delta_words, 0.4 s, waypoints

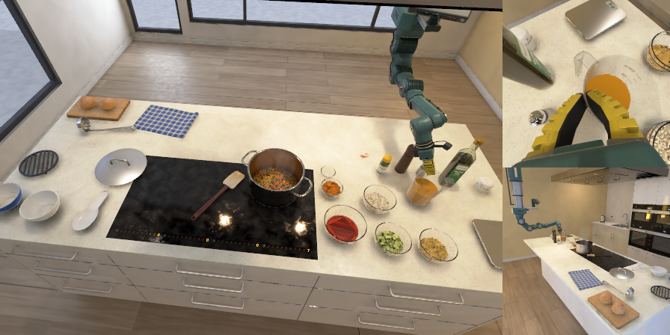R 807 948 811, 42 81 -41, -50 -17 -85, 2. Base. Camera 1985, 1 75 66, 100 -1 0

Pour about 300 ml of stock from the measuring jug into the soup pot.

R left 34 up 2 away 22 ccw 5 close 2
